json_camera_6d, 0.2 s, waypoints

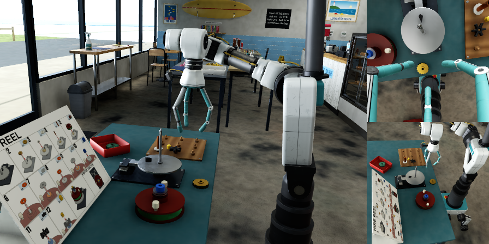R 21 18 1094, -6 95 30, 73 -17 66, 69, tips 0 -41 200, 36 21 200, -35 21 200. Base. Camera 540, 5 -95 -29
{"arm": {"position": [0.021, 0.018, 1.094], "rotation": [-0.684, -0.255, 0.684, 0.728, -0.168, 0.665], "gripper": 0.069, "thumb": [0.000, -0.041, 0.200], "index": [0.036, 0.021, 0.200], "middle": [-0.035, 0.021, 0.200]}, "base": [0.000, 0.000, 0.000]}

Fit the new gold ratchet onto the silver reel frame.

{"arm": {"position": [0.052, 0.078, 1.085], "rotation": [-0.695, -0.243, 0.677, 0.717, -0.168, 0.676], "gripper": 0.069, "thumb": [0.000, -0.040, 0.200], "index": [0.036, 0.021, 0.200], "middle": [-0.035, 0.020, 0.200]}, "base": [0.000, 0.000, 0.000]}
